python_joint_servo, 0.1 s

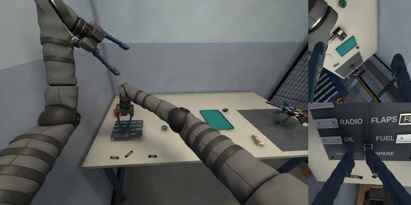R joints 78 -5 -69 43 -140 117 10, 610 80 80, -17 18 -97, -7 -98 -17, 21. L joints 85 -3 -4 70 162 154 -155, 659 34 481, 34 -65 -68, 63 -39 68, 124. Camera 107 -17 596, 82 -16 -56, -19 -98 0
right.servo_j([1.360, -0.093, -1.201, 0.752, -2.441, 2.047, 0.176])
right.gripper.move(0.021)
left.servo_j([1.479, -0.046, -0.069, 1.227, 2.836, 2.690, -2.704])
left.gripper.move(0.124)

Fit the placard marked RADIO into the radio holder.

right.servo_j([1.371, -0.116, -1.253, 0.739, -2.426, 2.046, 0.265])
left.servo_j([1.479, -0.046, -0.068, 1.228, 2.836, 2.690, -2.703])
